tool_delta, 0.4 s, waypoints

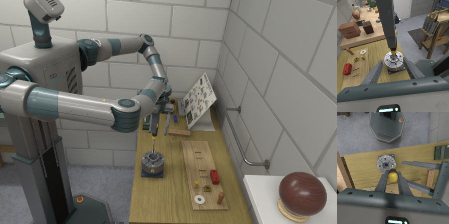R -3 788 1044, 0 100 0, 24 0 97, 31. L 13 846 1095, -11 61 -78, -99 0 14, 75. Camera 1043, 5 54 84, 100 -8 0

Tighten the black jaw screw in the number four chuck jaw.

R500499503500500444490 L500500500
